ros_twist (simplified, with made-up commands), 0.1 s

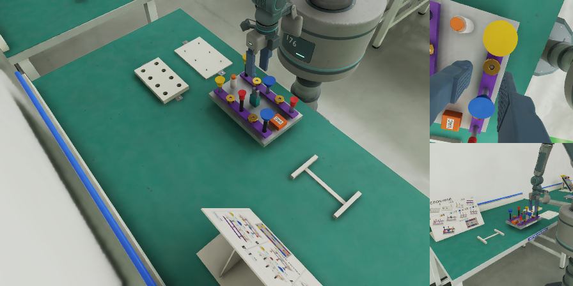R 377 39 951, -1 1 -100, -100 0 1, 39. Base. Camera 941 549 1652, -31 -45 -84, -79 61 -3

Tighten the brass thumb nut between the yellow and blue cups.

twist: {linear: {x: 0.000, y: 0.000, z: 0.000}, angular: {x: 0.00, y: 0.00, z: 0.00}}
gripper: {position: 0.039}
cmd_vel: {linear: {x: 0.000, y: 0.000}, angular: {z: 0.00}}
